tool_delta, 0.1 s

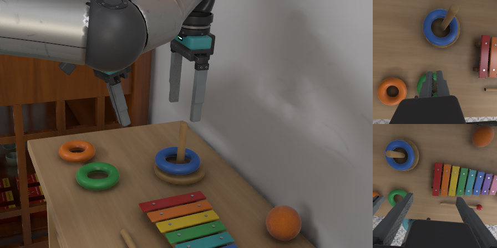R 26 333 780, 0 100 0, 44 0 -90, 80. L -98 428 899, 28 96 3, 56 -14 -82, 6. Camera 569, 4 43 90, 100 -9 0

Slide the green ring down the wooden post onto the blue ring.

R500500500 L483494506503502489536
